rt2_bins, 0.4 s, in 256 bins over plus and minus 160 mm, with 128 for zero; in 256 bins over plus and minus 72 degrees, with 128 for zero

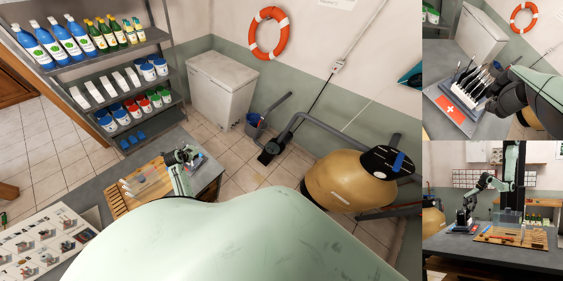R 487 -237 132, 0 0 -100, 32 -95 0, 6, tips 20 41 149, 31 68 150, 8 66 151, -14 51 68. Base. Camera 84 -49 940, 43 -39 -82, -67 -74 0

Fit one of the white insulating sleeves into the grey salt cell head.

0 128 128 128 128 128 128 233 128 125 128 128 131 128 128 131 128 128 128 128 128 128 128
